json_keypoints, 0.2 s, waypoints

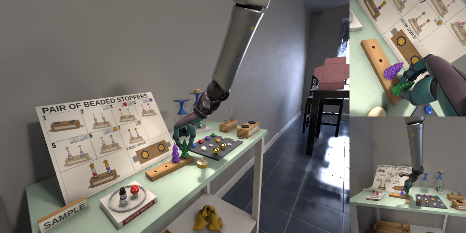R 582 -217 68, 4 1 -100, 94 34 4, 13, tips 15 32 125, 24 59 126, 7 61 126, -10 40 66, -21 39 60. Camera 230 244 321, 63 -74 -23, -77 -63 -7
{"arm": {"points": [577.3, -218.2, 187.7, 566.9, -222.2, 67.1, 597.9, -210.9, 68.6], "thumb": [14.7, 31.8, 125.3], "index": [24.4, 58.6, 126.3], "middle": [6.6, 61.2, 126.3], "ring": [-9.7, 40.2, 65.9], "little": [-21.0, 39.1, 59.5]}}

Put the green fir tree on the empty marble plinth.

{"arm": {"points": [577.2, -218.3, 187.2, 572.9, -220.0, 66.9, 591.6, -213.1, 67.8], "thumb": [15.7, 42.8, 121.3], "index": [23.4, 54.6, 124.3], "middle": [5.6, 56.2, 123.3], "ring": [-9.7, 40.2, 62.9], "little": [-21.0, 39.1, 57.5]}}
